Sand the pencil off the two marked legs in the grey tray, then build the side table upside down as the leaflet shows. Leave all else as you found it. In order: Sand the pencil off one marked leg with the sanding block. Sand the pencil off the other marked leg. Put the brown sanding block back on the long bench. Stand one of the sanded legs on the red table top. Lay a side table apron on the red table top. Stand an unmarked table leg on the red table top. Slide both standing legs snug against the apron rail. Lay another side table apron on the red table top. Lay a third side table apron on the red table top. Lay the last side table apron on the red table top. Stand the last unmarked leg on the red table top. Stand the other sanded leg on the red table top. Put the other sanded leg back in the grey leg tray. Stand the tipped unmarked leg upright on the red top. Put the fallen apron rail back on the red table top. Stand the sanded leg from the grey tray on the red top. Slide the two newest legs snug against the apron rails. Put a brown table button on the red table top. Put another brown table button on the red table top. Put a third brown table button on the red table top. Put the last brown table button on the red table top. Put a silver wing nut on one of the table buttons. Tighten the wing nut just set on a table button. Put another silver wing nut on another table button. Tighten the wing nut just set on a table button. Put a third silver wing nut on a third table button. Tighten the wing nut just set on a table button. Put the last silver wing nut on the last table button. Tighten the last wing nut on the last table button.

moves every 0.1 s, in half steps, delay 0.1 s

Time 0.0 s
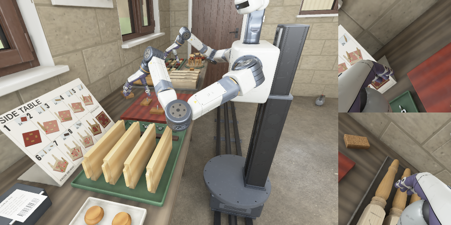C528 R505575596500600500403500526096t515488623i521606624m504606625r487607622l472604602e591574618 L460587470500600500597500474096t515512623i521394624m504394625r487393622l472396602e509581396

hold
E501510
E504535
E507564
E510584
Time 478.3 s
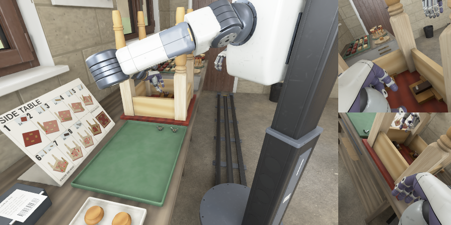C528 R593578546500599486407495464060t515509624i521584625m504585626r487585622l472587609e672553512 L489586486538591515470528409017t515476624i515431625m507457574r490460566l479461559e458530378

L458478460500516540500
L461480463495516536500
L465484464485518527500
L469490462473520516500
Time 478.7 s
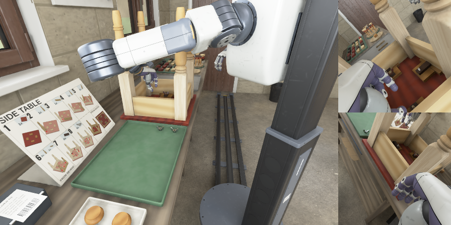C528 R593578545500599486407495464060t515509624i521584625m504585626r487585622l472587609e672553512 L479581478516598513454519413017t515476624i515431625m507457574r490460566l479461559e458523372

L470500458465520509500
L472510447462518504500
L477524429462518504500
L487540417464516505500
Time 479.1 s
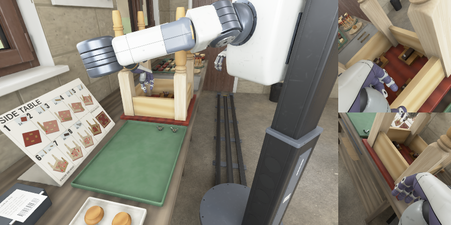C528 R593578546500599486407495464060t515509624i521584625m504585626r487585622l472587609e672553512 L473581469508599491442497419017t515476624i515431625m507457574r490460566l479461559e457521374

L501560413468512506500
L519576421475506507500e504496480
L540590436486498507500
L555596455498492509500
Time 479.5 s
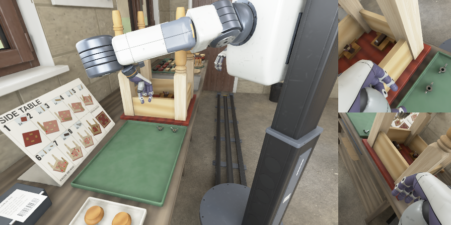C528 R593578545500599486407495464060t515509624i521584625m504585626r487585622l472587609e672553512 L472591452503595470436478426017t515476624i515431625m507457574r490460566l479461559e457521372

L568596474509484508500
L569588488518480507500
L558570497526474507500
L538548499530472505500
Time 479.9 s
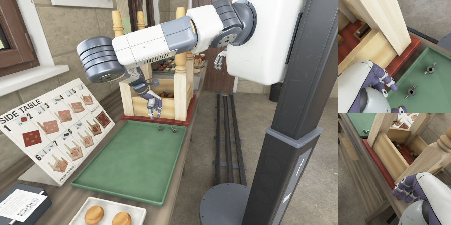C528 R593578545500599486407495464060t515509624i521584625m504585626r487585622l472587609e672553512 L484610446500596473444477420017t515476624i515431625m507457574r490460566l479461559e459523368

L515522495531472504500
L501506487530474502500
L491494489524480503500
L491492489517486502500
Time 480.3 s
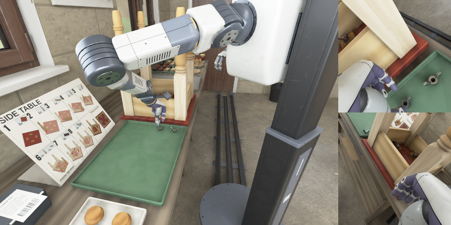C528 R593578546500599486407495464060t515509624i521584625m504585626r487585622l472587609e672553512 L488616445500600492460493409017t515476624i515431625m507457574r490460566l479461559e461521362

hold
hold
hold
hold
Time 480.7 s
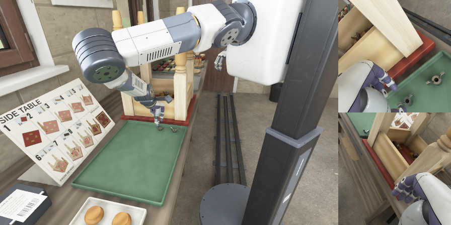C528 R593578546500599486407495464060t515509624i521584625m504585626r487585622l472587609e672553512 L487615444500600500466500406017t515476624i515431625m507457574r490460566l479461559e462518358

L500516500
L500532500503500500500
L501542498
L498540499
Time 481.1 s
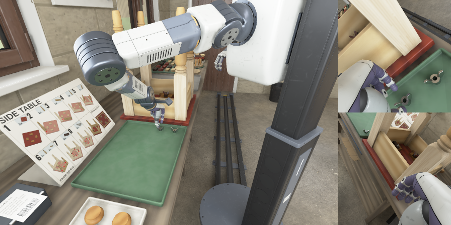C528 R593578545500599486407495464060t515509624i521584625m504585626r487585622l472587609e672553512 L487619444500600501466500406017t515476624i515431625m507457574r490460566l479461559e462520359

L500532500
L500522500
hold
L500504500
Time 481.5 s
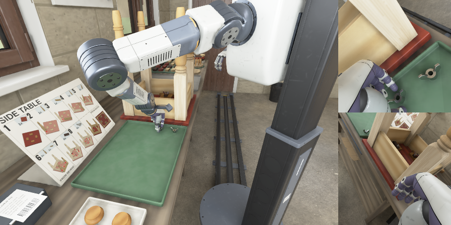C528 R593578545500599486407495464060t515509624i521584625m504585626r487585622l472587609e672553512 L487624444500600501466501406017t515476624i515431625m507457574r490460566l479461559e462524361

hold
Lt500494500i500505500
Lt500498500i500503500
Lt500493499i500505499m500500499r500500499l500500499
Lt501488497i501509498m500500497r500500497l501500497
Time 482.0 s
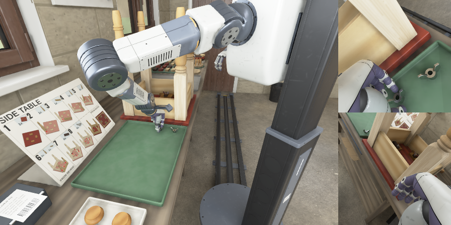C528 R593578545500599486407495464060t515509624i521584625m504585626r487585622l472587609e672553512 L487624444500600501466501406014t515474625i515434625m507457574r490460566l479461559e462524361

Lt501487497i501510498
Li501508498m500500497r500500497
L500496500t500493498i501507498m500500497r500500497l501500498
L500476500t500492498i501507498m500500497l500500498
